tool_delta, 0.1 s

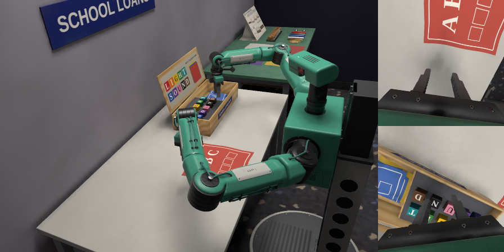R 111 797 1672, 0 100 0, 21 0 -98, 47. L -52 815 1074, 0 100 -1, 92 0 -40, 48. Base. Camera 961, -4 52 86, 100 7 0

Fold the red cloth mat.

R488548501500501485500 L512509502500500500500 B500500500
